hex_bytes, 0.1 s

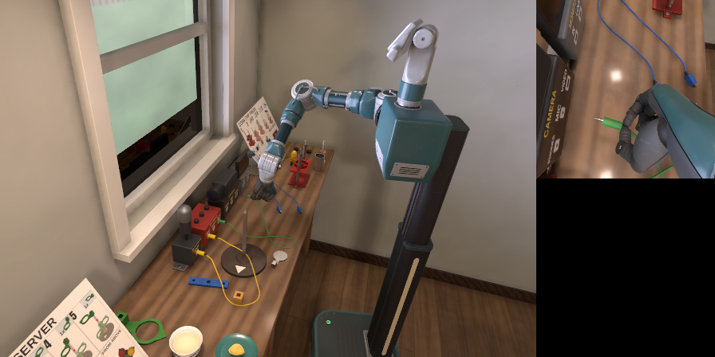R -5 912 1297, -49 85 -19, 53 47 70, 0, tips 17 37 106, 19 55 108, 7 44 68, -10 42 60, -22 41 54. Base. Camera 1006, 3 52 85, 100 -6 0

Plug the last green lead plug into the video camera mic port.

83984A89186B77D78EFF08008008008017F37F480080080080780C7F2800800800800800800
